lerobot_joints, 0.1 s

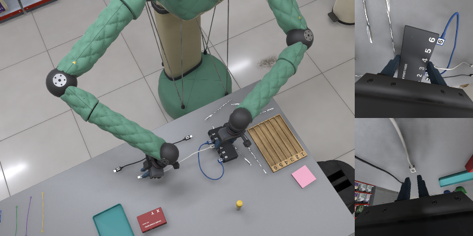R joints 60 77 -84 103 -124 98 -36, 602 -689 52, -23 -54 -81, 92 -39 0, 18. L joints 60 1 -76 82 -115 81 64, 702 -327 58, -5 -30 -95, -17 -94 30, 70. Torso joints 836. Camera 1145 -765 1692, -37 19 -91, 57 82 -6
{"right_j1.pos": 60.5, "right_j2.pos": 76.6, "right_j3.pos": -83.7, "right_j4.pos": 103.2, "right_j5.pos": -124.3, "right_j6.pos": 98.3, "right_j7.pos": -36.0, "right_grip.pos": 17, "left_j1.pos": 59.6, "left_j2.pos": 0.8, "left_j3.pos": -75.8, "left_j4.pos": 81.7, "left_j5.pos": -115.4, "left_j6.pos": 80.9, "left_j7.pos": 64.1, "left_grip.pos": 63, "t1.pos": 836.2}

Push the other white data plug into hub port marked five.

{"right_j1.pos": 60.2, "right_j2.pos": 76.4, "right_j3.pos": -83.9, "right_j4.pos": 103.1, "right_j5.pos": -124.6, "right_j6.pos": 97.8, "right_j7.pos": -36.2, "right_grip.pos": 23, "left_j1.pos": 59.6, "left_j2.pos": 0.9, "left_j3.pos": -75.7, "left_j4.pos": 81.7, "left_j5.pos": -115.4, "left_j6.pos": 80.8, "left_j7.pos": 64.1, "left_grip.pos": 54, "t1.pos": 836.2}
